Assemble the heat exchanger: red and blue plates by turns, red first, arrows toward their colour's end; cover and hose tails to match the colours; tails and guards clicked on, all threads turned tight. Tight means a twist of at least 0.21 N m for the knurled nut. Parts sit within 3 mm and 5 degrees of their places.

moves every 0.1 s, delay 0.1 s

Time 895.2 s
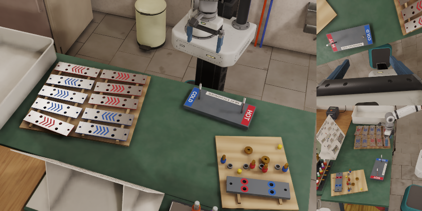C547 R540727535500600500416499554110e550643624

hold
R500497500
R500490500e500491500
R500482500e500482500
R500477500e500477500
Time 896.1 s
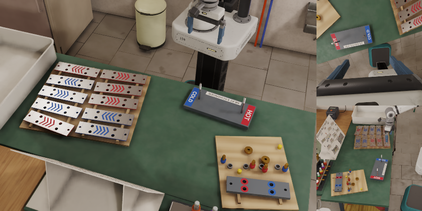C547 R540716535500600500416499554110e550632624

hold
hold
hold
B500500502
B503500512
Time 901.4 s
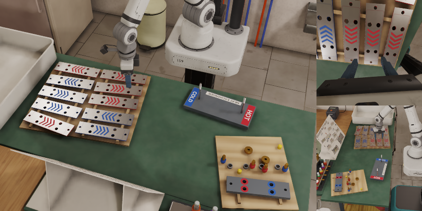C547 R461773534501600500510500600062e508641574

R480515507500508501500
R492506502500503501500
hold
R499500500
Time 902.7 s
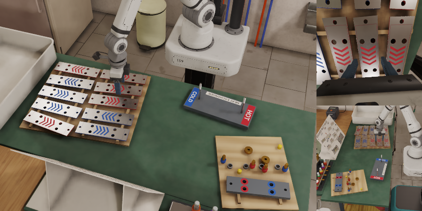C547 R458783535500600500514500599062e499647569

R500505501
hold
hold
R500500500500501500477
hold
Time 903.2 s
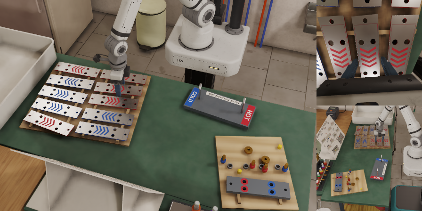C547 R458785536500600500514500599062e498648568

hold
hold
hold
hold
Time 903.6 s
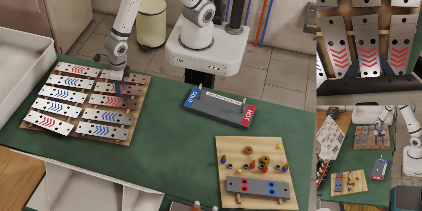C547 R458785536500600500515500599054e498648568

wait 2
R500497500
R500492499
R504481499
R511470498
R527461494500502501500
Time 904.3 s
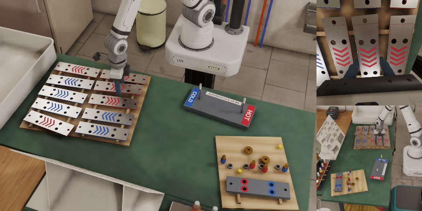C547 R459780535500600500515500599054e503644571

R543457491500504501500
R556460488500505500500
R562466487499505500500
R564478486499505500500
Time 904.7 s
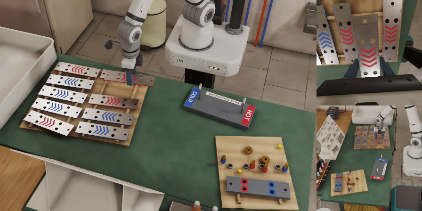C547 R480761530498600499521501598054e523635580

R564488485499505500500
R564496485499505500500
R565499485499505500500
R566500486499505500500
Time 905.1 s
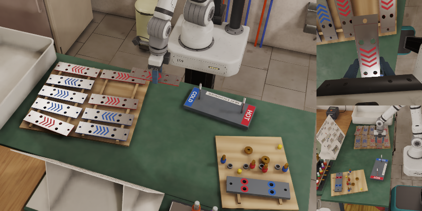C547 R503758524496600499527502596054e534633585

R565501486499505500500
R564501485499506499500
R564500485499506499500
R565500485499505500500
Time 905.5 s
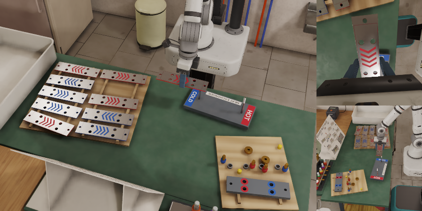C547 R532758517495600498536504593054e540633584

R564500485499505500500
R560501486499505500500
R551501488499504500500
R535502492499503499500
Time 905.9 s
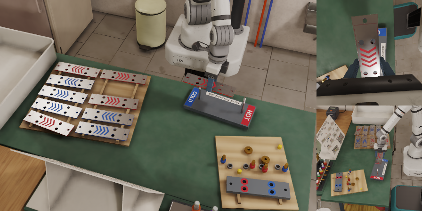C547 R556758512493600496542506591054e547634579

R519503495500502499500
R508502497
hold
hold
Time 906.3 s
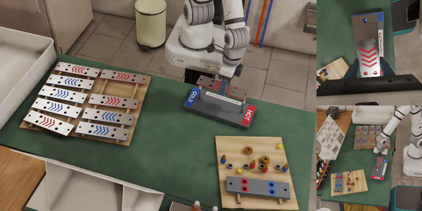C547 R562759510494600497543506590054e549635577

hold
R499500499
R499501498
hold
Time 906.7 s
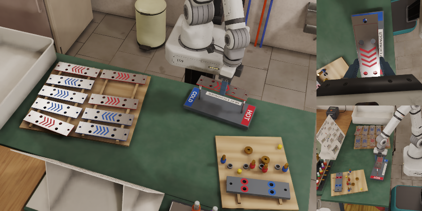C547 R561760510494600497543506590054e549635576

R500502500
R500505500
R500509500
R500511500
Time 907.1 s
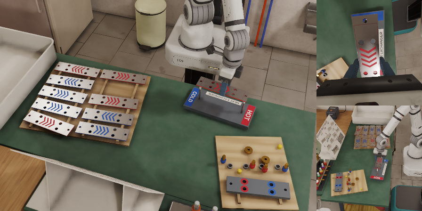C547 R561762510494600497543506590054e549635575

R500514500
R500520500
R500526500
R500530500
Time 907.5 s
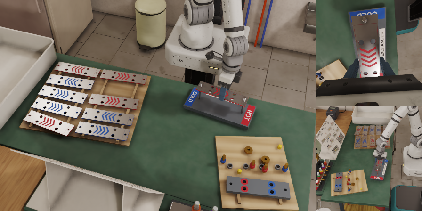C547 R561770510494600497543506590054e551638568

R500531500501500498500
R500529500501501497500
R500524500501501497500
R500515500501500497500
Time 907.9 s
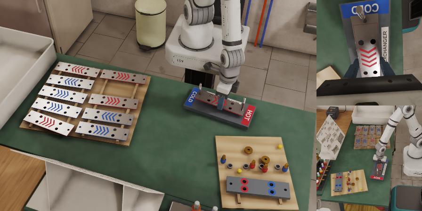C547 R561782510497600498544503590054e552642558

R500508500
R499503500501500499500
hold
hold
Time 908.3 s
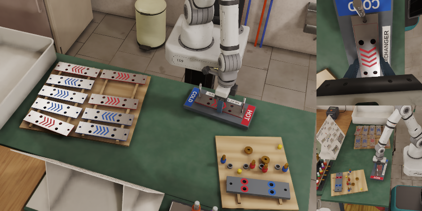C547 R561783510500600500544500590054e552643556

R500501500500500501510
R500502500500500501509
hold
R500502502500500500500
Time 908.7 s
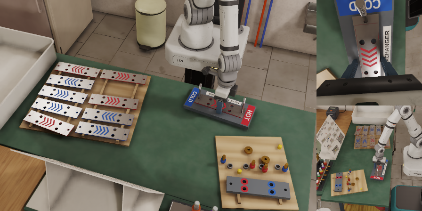C547 R561783509499600500544500590062e552644555

hold
hold
hold
hold
R500498502
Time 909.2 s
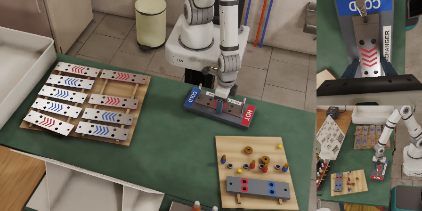C547 R561783509500600500544500590062e552644555

R500492502
R498479501
R494466500
R479457497500498500500
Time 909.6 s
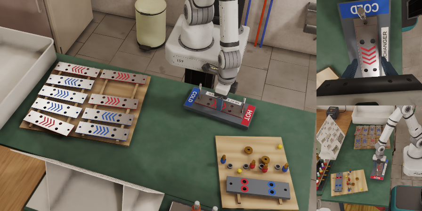C547 R560776510500600500544500590063e550640562

R462454495500497500500
R445458493500496500500
R436465492500496500500
R431479491500496501500
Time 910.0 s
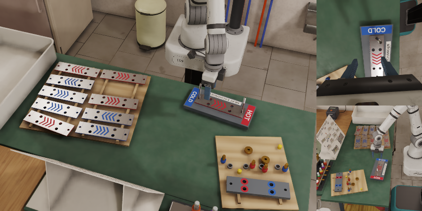C547 R537757507501600499539500592063e541635575

R430490491500496501500
R429497491501495501500
R429499490500495501500
R429501491500495501500
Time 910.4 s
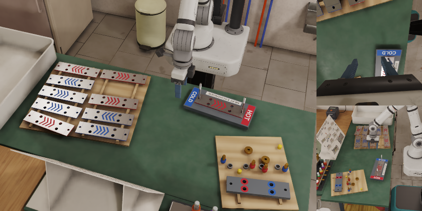C547 R511756504501600500533500594063e532636573

R429503491500495501500
R429508491500495501500
R429515490501495501500
R429528490500496501500
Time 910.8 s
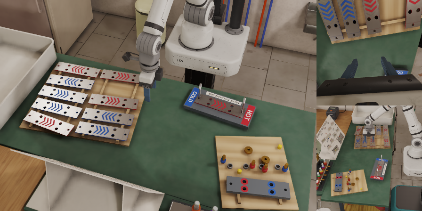C547 R483758501501600500527500596063e519641564

R430539490500496501500
R434544491500496501500
R441541492500496501500
R459530495500497501500
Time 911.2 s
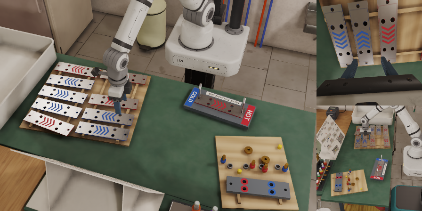C547 R456774498501600500521500598063e501655553

R477517497
R492507499
hold
R500501500
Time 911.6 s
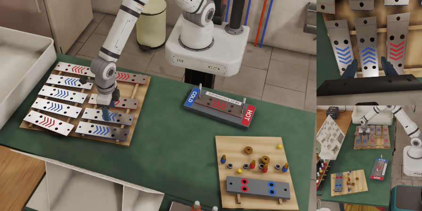C547 R450779497500600500520500598063e497659551

hold
hold
R500503499
R499507499
R499512500
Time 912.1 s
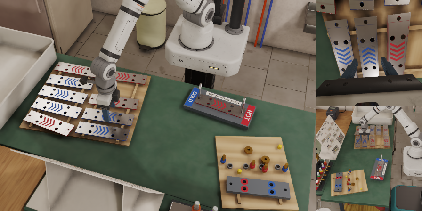C547 R450780497500600500520500598063e496659550

R499515500
R500512500
R500506500
hold
